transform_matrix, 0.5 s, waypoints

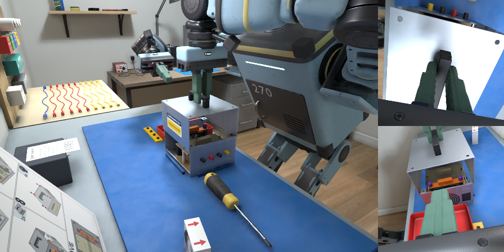R 466 -110 198, -1 93 -37, 100 1 0, 0. L 466 95 189, 0 0 -100, 100 1 0, 13. Base. Camera 768 583 365, -44 -80 -40, -88 48 -1
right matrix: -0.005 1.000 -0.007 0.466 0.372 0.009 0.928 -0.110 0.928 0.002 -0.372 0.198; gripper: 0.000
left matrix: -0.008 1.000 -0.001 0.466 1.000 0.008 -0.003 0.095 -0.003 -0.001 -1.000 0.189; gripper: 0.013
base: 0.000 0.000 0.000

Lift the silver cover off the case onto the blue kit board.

right matrix: -0.005 1.000 -0.007 0.466 0.372 0.008 0.928 -0.110 0.928 0.002 -0.372 0.198
left matrix: -0.008 1.000 0.001 0.527 1.000 0.008 -0.004 0.095 -0.004 0.001 -1.000 0.255; gripper: 0.000
